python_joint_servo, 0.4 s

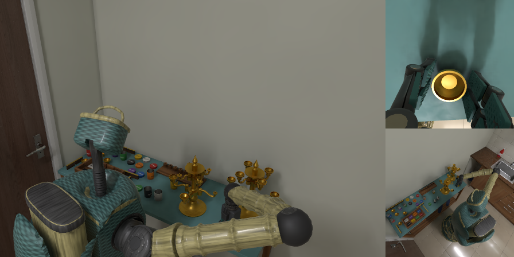R joints 134 55 37 130 -81 -64 70, 555 -272 22, 0 0 -100, -15 -99 0, 54. Torso joints 516. Camera -463 -869 1174, 68 57 -46, 66 -75 4
arm.servo_j([2.333, 0.962, 0.639, 2.275, -1.409, -1.118, 1.229])
arm.gripper.move(0.054)
torso.move(0.516)

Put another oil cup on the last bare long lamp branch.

arm.servo_j([2.330, 0.961, 0.636, 2.276, -1.414, -1.112, 1.231])
arm.gripper.move(0.014)
